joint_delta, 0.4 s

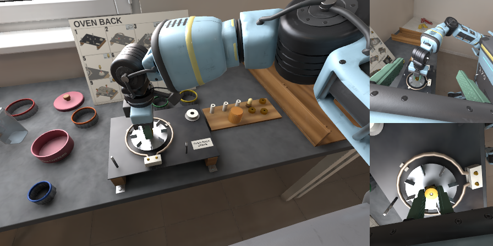R joints 131 6 -113 78 -73 72 163, 538 3 881, 0 1 -100, -99 11 0, 25. L joints 97 42 -19 92 -57 91 -32, 498 209 1220, 0 -95 -32, -100 0 0, 110. Torso joints 384. Base. Head -14 49. Camera 198 -19 1284, 64 -16 -75, -25 -97 0

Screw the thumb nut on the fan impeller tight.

R498498500494504507496510 B500500500
